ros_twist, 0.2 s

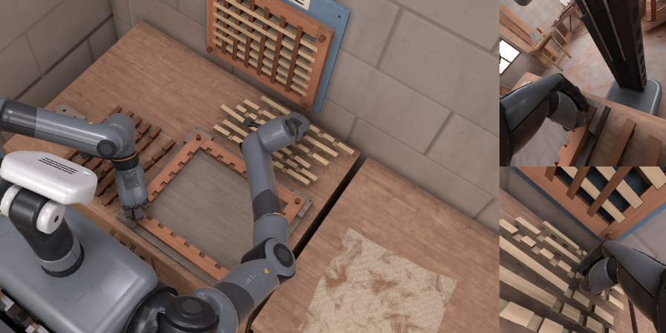R 737 -43 895, 7 0 -100, 100 2 7, 11, tips 17 33 125, 25 60 125, 6 60 125, -13 40 67. L 303 143 918, 0 -1 -100, 55 84 -1, 5, tips 17 -34 123, 24 -56 124, 6 -56 124, -14 -43 56. Base. Camera -75 -387 2264, 43 24 -87, 59 -80 7

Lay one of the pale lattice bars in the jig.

right_twist: {linear: {x: 0.000, y: 0.000, z: 0.000}, angular: {x: 0.00, y: 0.00, z: 0.00}}
right_gripper: {position: 0.000}
right_thumb: {thumb_x: 0.014, thumb_y: 0.094, thumb_z: -0.041}
right_index: {index_x: -0.006, index_y: -0.042, index_z: -0.013}
right_middle: {middle_x: 0.000, middle_y: -0.034, middle_z: -0.017}
right_ring: {ring_x: 0.000, ring_y: 0.000, ring_z: -0.012}
left_twist: {linear: {x: 0.000, y: 0.002, z: 0.007}, angular: {x: 0.00, y: 0.00, z: 0.00}}
left_gripper: {position: 0.008}
left_thumb: {thumb_x: -0.001, thumb_y: 0.008, thumb_z: 0.001}
left_index: {index_x: 0.000, index_y: -0.010, index_z: -0.003}
left_middle: {middle_x: 0.000, middle_y: -0.010, middle_z: -0.003}
left_ring: {ring_x: 0.000, ring_y: 0.000, ring_z: 0.000}
cmd_vel: {linear: {x: 0.000, y: 0.000}, angular: {z: 0.00}}
